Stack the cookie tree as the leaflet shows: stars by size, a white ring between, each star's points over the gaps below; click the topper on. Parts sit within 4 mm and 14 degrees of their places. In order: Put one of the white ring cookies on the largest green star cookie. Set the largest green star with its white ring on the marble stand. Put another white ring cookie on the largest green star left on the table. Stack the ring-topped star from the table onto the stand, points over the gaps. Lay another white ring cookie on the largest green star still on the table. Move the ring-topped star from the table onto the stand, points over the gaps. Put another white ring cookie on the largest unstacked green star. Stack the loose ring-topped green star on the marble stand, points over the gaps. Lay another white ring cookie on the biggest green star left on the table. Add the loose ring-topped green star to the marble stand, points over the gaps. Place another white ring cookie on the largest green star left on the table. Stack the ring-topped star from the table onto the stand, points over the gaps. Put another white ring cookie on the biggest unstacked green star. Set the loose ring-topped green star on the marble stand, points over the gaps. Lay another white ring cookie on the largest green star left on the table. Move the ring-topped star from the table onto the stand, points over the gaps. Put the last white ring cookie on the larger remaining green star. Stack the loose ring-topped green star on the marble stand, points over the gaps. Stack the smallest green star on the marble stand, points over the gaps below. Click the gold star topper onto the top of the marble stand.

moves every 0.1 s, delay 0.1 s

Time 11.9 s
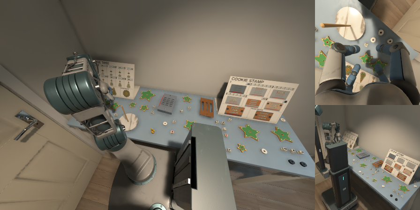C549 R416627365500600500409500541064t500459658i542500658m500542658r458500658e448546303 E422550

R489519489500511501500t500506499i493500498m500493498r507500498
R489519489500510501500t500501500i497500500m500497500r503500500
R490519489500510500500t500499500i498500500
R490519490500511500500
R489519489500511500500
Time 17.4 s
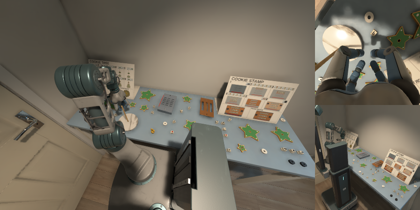C549 R433650376500600499512501599031t500474657i525500657m500524657r477500657e445547317 E422550

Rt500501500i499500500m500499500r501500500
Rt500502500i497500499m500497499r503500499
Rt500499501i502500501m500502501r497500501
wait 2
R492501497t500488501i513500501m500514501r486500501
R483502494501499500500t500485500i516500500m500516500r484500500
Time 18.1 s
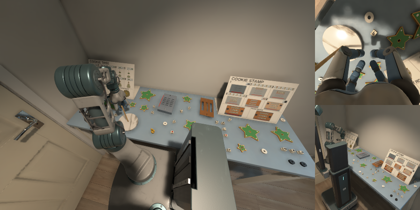C549 R433651376500600500512500599029t500476657i524500657m500524657r476500657e444547316 E422550

R472503490i514500500m500514500
R465504486500499500500
R459503484500498500500
R456502484500498500500
R456501484500498500500
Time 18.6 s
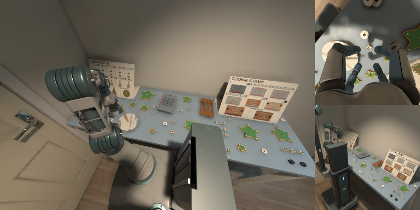C549 R415652370500600500509500600059t500461657i539500657m500539657r461500657e437548313 E422550

R456502484500498500500
R456504483500497501500
R457507483
R460512485
R465516487500499500500
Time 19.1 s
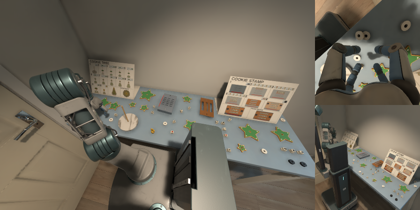C549 R391655361500600500506500600059t500461657i540500657m500539657r461500657e426551312 E422550

R477518492
R489517496
R496510499
hold
R500500500
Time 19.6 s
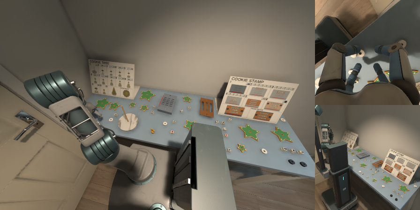C549 R383662357500600500505500600059t500461657i540500657m500539657r461500657e420553314 E422550

hold
hold
hold
R501508500
R502516500
R501516500
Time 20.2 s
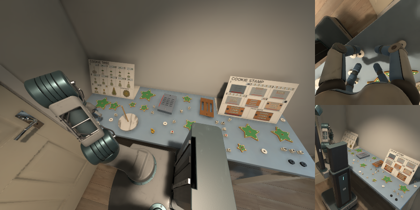C549 R383665357500600500505500600059t500461657i540500657m500539657r461500657e419554316 E422550

R500511500t500504500i496500500m500496500r504500500
R500508500t500503499i495500499m500495499r504500499
R500506500t500503500i496500500m500497500r504500500
Rt500502499i496500499m500496499r503500499
Rt500505499i492500498m500492498r507500498
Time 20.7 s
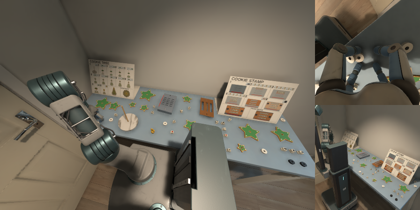C549 R383669358500600500505500600053t500464657i537500657m500536657r464500657e418556318 E422550

R501504500i492500498r507500498
hold
Rt500504499i496500499m500496499r504500499
hold
Rt500504500
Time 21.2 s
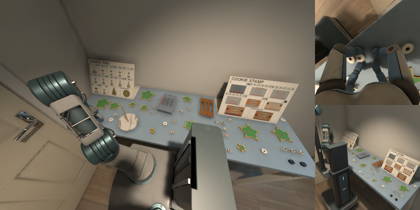C549 R383669357500600499505501600042t500467656i528500655m500528655r470500655e418556318 E422550

hold
Ri499500500m500499500
R501502501r502500500
R501501502i500500501
R501500502i501500501m500501501
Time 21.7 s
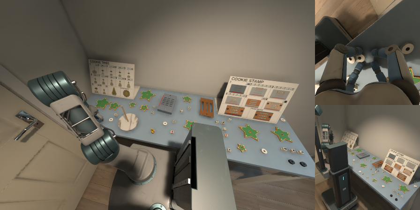C549 R383669357500600499505501600040t500468656i527500655m500527655r470500655e418556318 E422550

R500499501
R499498501
R498498502r502500500
R497499504t500502500
R495499505
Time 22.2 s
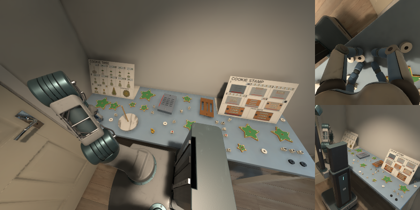C549 R382669358500600500505500600040t500469656i528500656m500528656r470500656e418556318 E422550

R494499506
R494500507
R495500506m500499500
hold
hold
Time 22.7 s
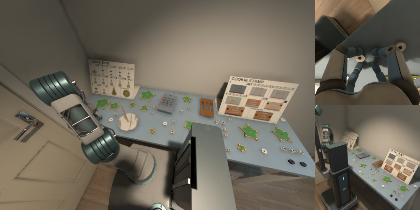C549 R380669361500600500505500600039t500469657i528500656m500528656r470500656e416557320 E422550

hold
R500498500
R500495500
R501488500500501500500
R503482502500504500500
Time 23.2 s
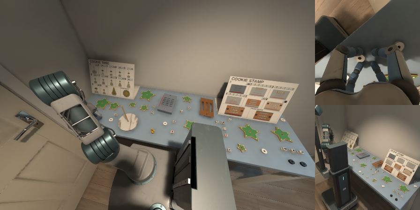C549 R380666361500600500505500600039t500469657i528500656m500527656r470500656e418556319 E422550

R510478505500510500500
R519477508500517500500
R529479513500523500500
R537483517500528500500
R542487519499532500500
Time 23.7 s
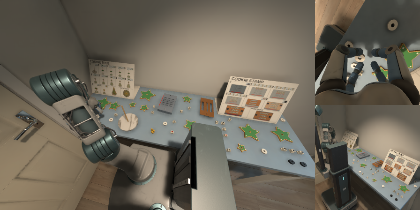C549 R392655367500600501540500592039t500469657i528500656m500527656r470500656e426552316 E422550

R544491521499534500500
R545494523500535500500
R544497523500536499500
R543498523500537499500
R542499524500537500500
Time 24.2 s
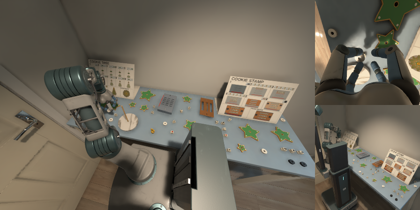C549 R416652379500600500588500547039t500469657i528500656m500527656r470500656e436550320 E422550

R542499524500536500500
R541499524500536499500
R540500524500536499500
R539501525501536500500
R539501526501537500500
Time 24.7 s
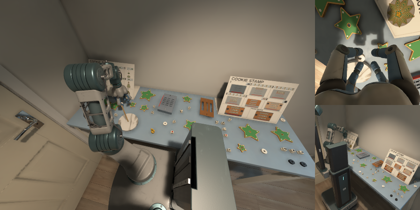C549 R438651392500600500598500480039t500469657i528500656m500527656r470500656e443552329 E422550

R540501527500537499500
R540502528500536499500
R540503529501536500500
R539505530501536500500
R539507530500535500500
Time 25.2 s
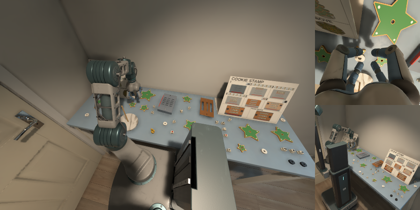C549 R460653408500600500562500421039t500470657i528500656m500527656r470500656e453557343 E422550

R537509531500533500500
R535511529501530500500
R531512526501526500500
R526513522501521500500
R519515516501514499500
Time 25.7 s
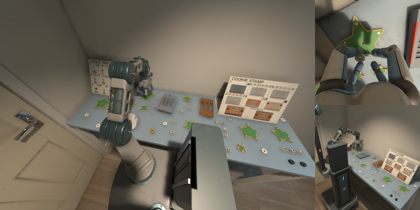C549 R478659423500600499513499401039t500470657i528500656m500527656r470500656e464567358 E422550

R511514510501508499500
R505509504
hold
hold
R499499500500500500500
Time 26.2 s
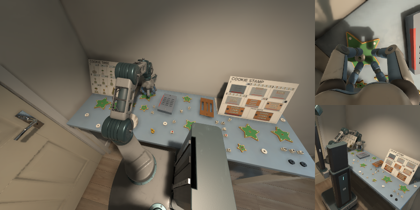C549 R481663426500600500506500400039t500470657i528500656m500527656r470500656e466570361 E422550

hold
hold
R499505498
R499509497
R499509498
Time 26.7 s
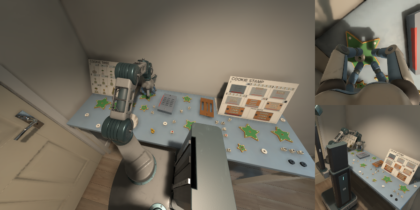C549 R481665425500600500506500400039t500470657i528500656m500527656r470500656e466570361 E422550

R500506500
R500504500
hold
Rt500501500i502500501m500502501r501500500
Rt500496500i506500501m500507501r496500500
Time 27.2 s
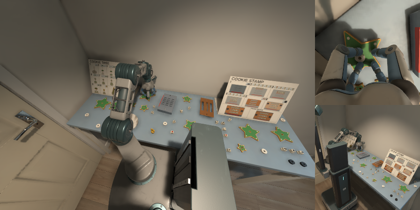C549 R480667425500600500506500400039t500470657i528500656m500527656r470500657e466571362 E422550

Rt500494501i509500502m500509502r494500501
Rt500493501m500508501r493500501
hold
Rt500496500i502500500m500503500r498500500
Rt500497500r499500500
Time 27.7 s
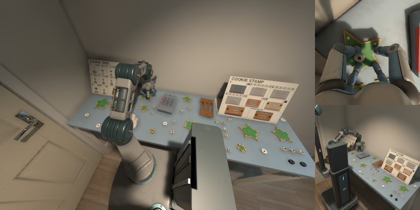C549 R480667425500600500506500400055t500462657i536500658m500537657r464500657e466571362 E422550

Rr499500500
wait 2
R500498500t500486500i513500500m500513500r484500500
R500495500t500470499i525500500m500525500r469500499
R501494500t500465499i535500500m500535500r463500499
R501493499t500473500i531500500m500531500r471500500
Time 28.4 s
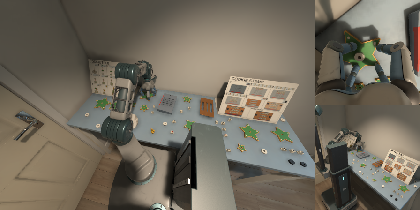C549 R480666425500600500506500400091t500442658i551500658m500552658r445500658e466570361 E422550

R501493499t500487500
R501492498500499500500r493500500
R502491497r498500500
R503490495500498500500
R504489494
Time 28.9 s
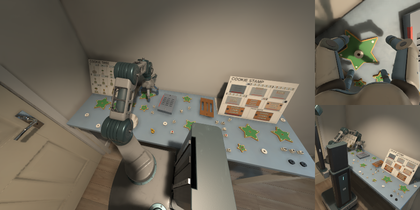C549 R482661424500600500508500400135t500423657i577500658m500577658r423500657e466568359 E422550

R504489494500498500500
R506492495500498500500
R507495495500498500500
R509499495499498500500
R510502495499497500500
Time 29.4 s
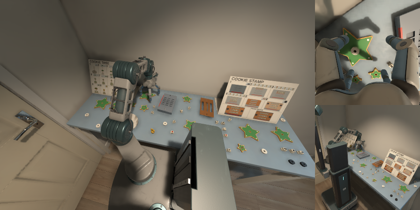C549 R485657421500600500512500401135t500423657i577500658m500577658r423500657e467565356 E422550

R511503496
R511503496500498500500
R508504497
R504505498500499500500
R502506499
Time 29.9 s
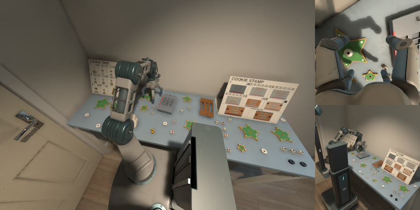C549 R490659419500600500515500401135t500423657i577500658m500577658r423500657e469565356 E422550

R501507500
R500507500
R500507500
hold
hold
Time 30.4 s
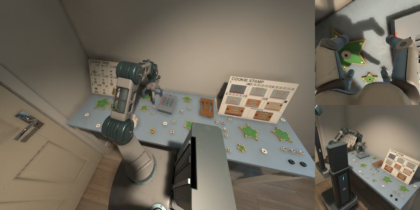C549 R490663419500600500515500401135t500423657i577500658m500577658r423500657e470566357 E422550

hold
R500508500
R500516500
R500515500
R499510499t500501500
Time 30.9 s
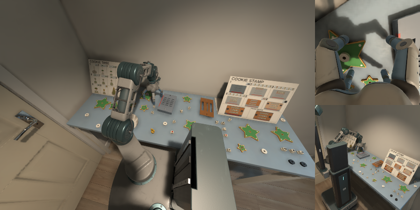C549 R490668419500600499515499401135t500423657i577500658m500577658r423500657e470568359 E422550

R499507499t500504501i495500501m500495501r506500501
R500505500500500499500t500503500i498500500m500497500r502500500
R500503500t500504501i495500501m500495501r506500501
Rt500507501i490500501m500490501r512500501
Rt500511501i485500501m500485501r517500501
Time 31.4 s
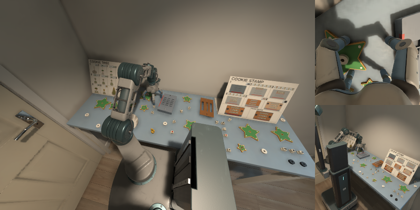C549 R490669419501600500515500401127t500426658i572500659m500573658r426500658e470569359 E422550

Rr516500501
Rt500509500i489500500m500488500r515500501
Rt500511499i492500499m500491499r517500499
Rt500511499
Rm499497500r517499500
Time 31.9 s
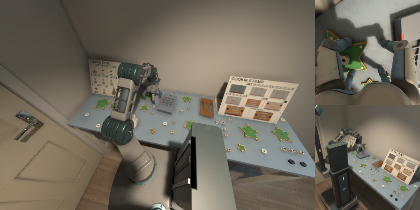C549 R490669419501600499515499401108t500432657i560500658m500559658r430500658e470569360 E422550

Rt500509500i498499500m499499500r517499500
Ri499499500m498499500r517499500
R500501500i500498500m498499500r517498500
R500497500501499501500i500498500m497499500r517498500
R500489499501498501500i500497500m497499500r517497500
R499479497500495500500i496500500m500496500r517497500
R498468493500489500500r517497500
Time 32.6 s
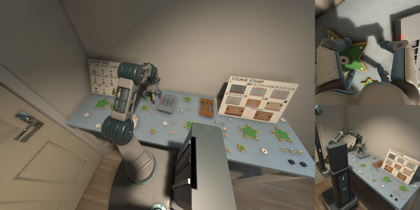C549 R490667419500600500516500401108t500432657i559500658m500559658r430500657e470568358 E422550

R498460489500482500500r517498500
R498454485500477500500r517498500
R497452482500474501500r517498500
R496451480499471501500r517498500
R496451479499470500500r517498500
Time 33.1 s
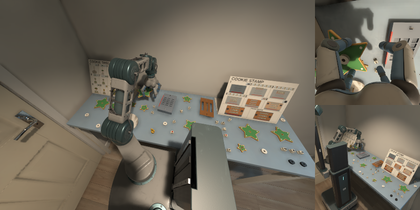C549 R489643411500600501554501416104t500432657i555500658m500555658r430500657e466555344 E422550

R494452478499469500500r517498500
R493454476499468500500r517498500
R492455473499467500500r517498500
R489457471499467500500r517498500
R483464468499468501500r517499500
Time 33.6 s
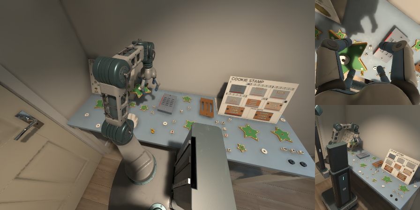C549 R485618398501600501592500462104t500432657i555500658m500555658r430500657e460548328 E422550

R476472465499468501500r517499500
R467484466499468500500r517499500
R459494469499469500500
R455501472499471500500
R455504475499472500500
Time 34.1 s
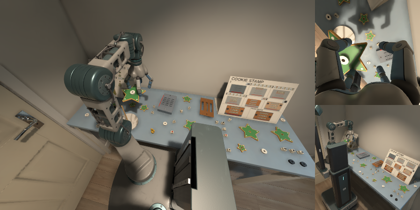C549 R471608382500600501599500515104t500432657i555500658m500555658r430500657e453546312 E422550

R456508479499475500500
R461512484499479500500
R473516491499486501500
R486516496499493501500
R495511499
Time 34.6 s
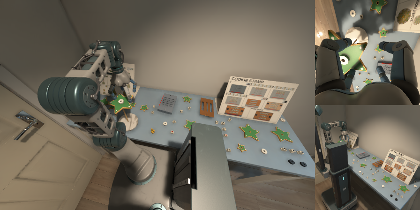C549 R449614372500600500583500555104t500432657i555500658m500555658r430500657e447546300 E422550

R499504500500499500500
hold
hold
R501501500
R502504501
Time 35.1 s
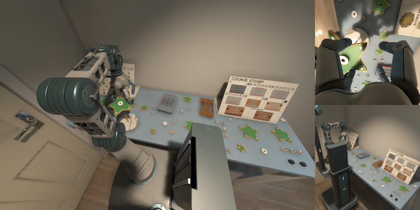C549 R449616371500600500582500557104t500432657i555500658m500555658r430500657e447546299 E422550

R502505501
R501505501
R500505500
R500505500
R500504500
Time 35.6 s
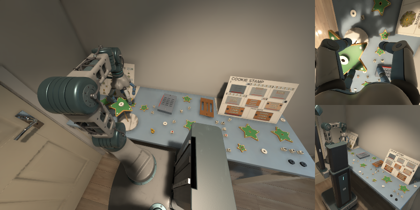C549 R449619372500600500582500557104t500432657i555500658m500555658r430500657e447546300 E422550

R500504500
R500505500
R500507500
R500513499
R500520499
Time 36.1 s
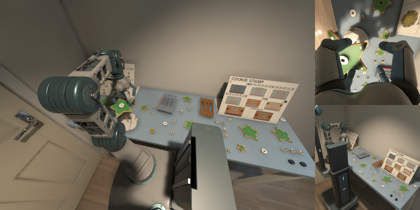C549 R449622372500600500582500557104t500432657i555500658m500555658r430500657e447546301 E422550

R500532500
R500543500t499508501r516501500
R500549500
R500551500t499509500r516501500
R500550500
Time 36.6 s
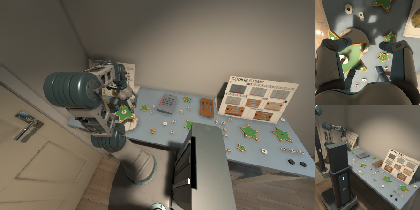C549 R449644372500600500583500556105t500431658i555500658m500555658r430500657e447546309 E422550

R500546499t499509500r516501500
R500536499t499509500r516501500
R500524500t499507501r512501501
R500511500t500502500r504500500
R500503500t500499500i501500500m500501500r499500500
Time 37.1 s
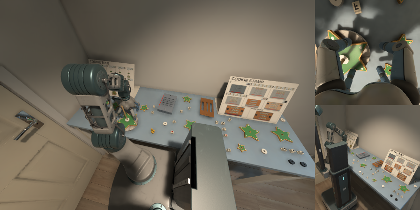C549 R449664372500600500583500556105t500431657i555500658m500555658r430500657e447548320 E422550

Rt500497500i504500500m500504500r497500500
Rt500495500i506500500m500506500r495500500
Rt500488500i521500500m500521500r488500500
Rt500491500r491500500
Rt500499500m500514499r498500500
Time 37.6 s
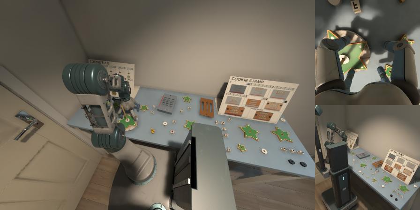C549 R449664372500600500583500557125t500422658i566500659m500566659r422500658e447548320 E422550

Ri506500499r504500500
hold
hold
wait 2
R501493506t500497500i504500500m500504500r497500500
R500486512500499500500
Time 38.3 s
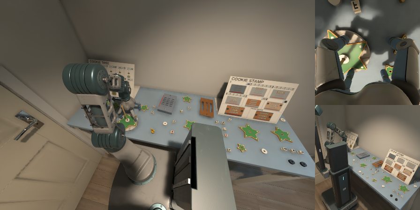C549 R449663372500600500582500557133t500423657i576500658m500576658r424500657e448548320 E422550

R491482518500495500500t500497500r497500500
R479480521500491500500t500506500i494500500m500494500r506500500
R465482514500487500500t500512500i489500500m500488500r512500500
R456486504500484500500t500512500r512500500
R452489498500483500500t500512500i489500500m500489500r512500500
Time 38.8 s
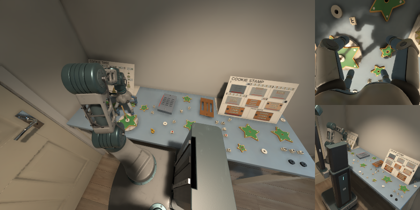C549 R438654380500600500572500569124t500429658i573500658m500572658r428500658e443548320 E422550

R453491498500483500500t500512500i489500500m500489500r512500500
R455494498500482501500t500512500i489500500m500488500r512500500
R455496497500482501500t500512500i489500500m500488500r512500500
R456498497500483500500t500512500i489500500m500488500r512500500
R457499497500483500500t500512500i489500500m500488500r512500500
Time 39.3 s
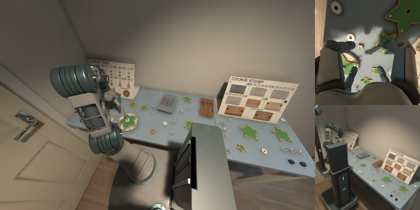C549 R413650379500600500546500589090t500447658i558500658m500556658r445500658e435550320 E422550

R457500498500482501500t500512500i488500500m500488500r512500500
R457500498500482501500t500505500i488500500m500489500r511500500
R457500497500483500500t500505500i494500500m500494500r505500500
R457501497500483500500t500502500i494500500m500495500r504500500
R456501497500482501500t500504499i496500499m500496499r504500499
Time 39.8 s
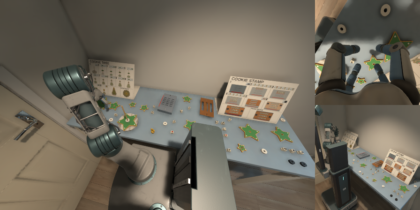C549 R389650377501600500514500599063t500459658i543500658m500541658r459500658e424554324 E422550

R454502498500482501500t500506498i490500497m500491497r510500497
R453505497500483501500t500499500i498500500m500499500r501500500
R453509497500483501500t500498501
R455515498501484501500t500497501
R460521498501486501500
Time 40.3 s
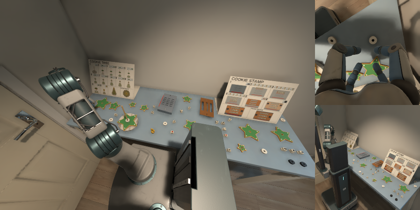C549 R364653375500600499481501598058t500461657i539500657m500538657r463500657e410564329 E422550

R473523498500490500500
R487520500500494500500m500501500r499500500
R496512501
hold
hold
